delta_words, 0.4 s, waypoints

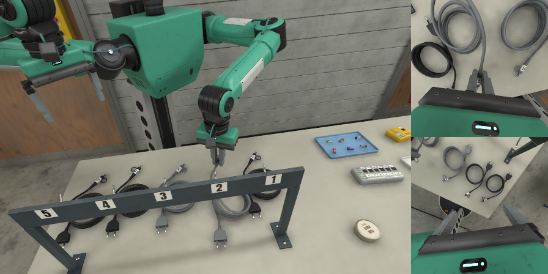R -322 242 452, 0 100 0, -69 0 -72, 110. L 6 485 491, 0 100 -2, -93 1 37, 11. Camera 568, -4 62 78, 100 7 0

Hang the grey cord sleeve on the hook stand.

R right 0 tipaway 0 L left 7 up 35 near 8 tipnear 10 ccw 20 tipleft 2 close 11
